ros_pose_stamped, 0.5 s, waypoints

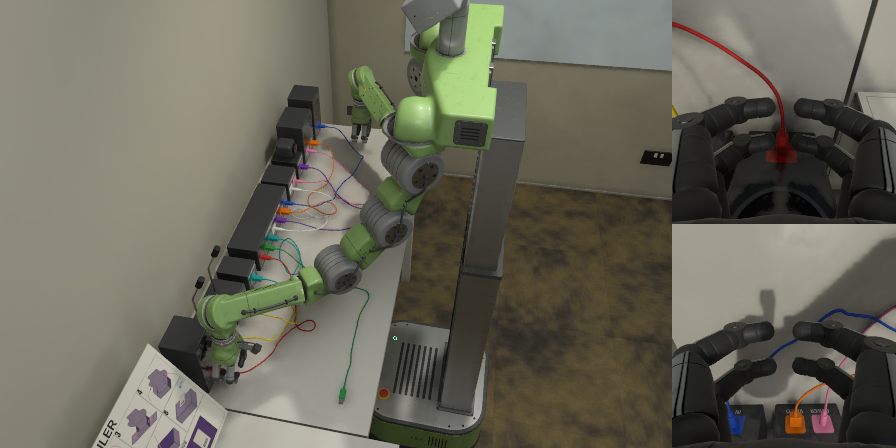R 356 -520 926, 0 0 -100, -1 100 0, 14, tips 19 -15 131, 18 15 131, -18 15 131, -18 -15 131. L 484 515 905, 3 0 -100, -2 100 0, 14, tips 18 15 131, 18 -15 130, -18 -15 131, -18 15 130. Base. Camera -31 1261 2249, 20 -69 -70, -97 -24 -4
right_pose: {position: {x: 0.3558, y: -0.5202, z: 0.9256}, orientation: {x: -0.004, y: 1.000, z: -0.002, w: 0.002}}
right_gripper: {position: 0.0141}
right_thumb: {thumb_x: 0.0188, thumb_y: -0.0150, thumb_z: 0.1310}
right_index: {index_x: 0.0184, index_y: 0.0151, index_z: 0.1305}
right_middle: {middle_x: -0.0184, middle_y: 0.0149, middle_z: 0.1308}
right_ring: {ring_x: -0.0184, ring_y: -0.0149, ring_z: 0.1306}
left_pose: {position: {x: 0.4840, y: 0.5150, z: 0.9051}, orientation: {x: -0.011, y: 1.000, z: 0.000, w: 0.015}}
left_gripper: {position: 0.0142}
left_thumb: {thumb_x: 0.0184, thumb_y: 0.0152, thumb_z: 0.1305}
left_index: {index_x: 0.0184, index_y: -0.0150, index_z: 0.1301}
left_middle: {middle_x: -0.0184, middle_y: -0.0149, middle_z: 0.1306}
left_ring: {ring_x: -0.0184, ring_y: 0.0149, ring_z: 0.1305}
base: {forward: 0.0000, left: 0.0000, turn_left: 0.000}

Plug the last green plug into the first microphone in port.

right_pose: {position: {x: 0.3555, y: -0.5203, z: 0.9257}, orientation: {x: -0.004, y: 1.000, z: -0.002, w: 0.002}}
right_gripper: {position: 0.0147}
right_thumb: {thumb_x: 0.0188, thumb_y: -0.0149, thumb_z: 0.1303}
right_index: {index_x: 0.0184, index_y: 0.0151, index_z: 0.1302}
right_middle: {middle_x: -0.0184, middle_y: 0.0152, middle_z: 0.1303}
right_ring: {ring_x: -0.0184, ring_y: -0.0154, ring_z: 0.1304}
left_pose: {position: {x: 0.3943, y: 0.5176, z: 0.9279}, orientation: {x: -0.360, y: 0.933, z: 0.002, w: 0.008}}
left_gripper: {position: 0.0143}
left_thumb: {thumb_x: 0.0184, thumb_y: 0.0154, thumb_z: 0.1300}
left_index: {index_x: 0.0184, index_y: -0.0153, index_z: 0.1298}
left_middle: {middle_x: -0.0184, middle_y: -0.0156, middle_z: 0.1305}
left_ring: {ring_x: -0.0184, ring_y: 0.0148, ring_z: 0.1305}
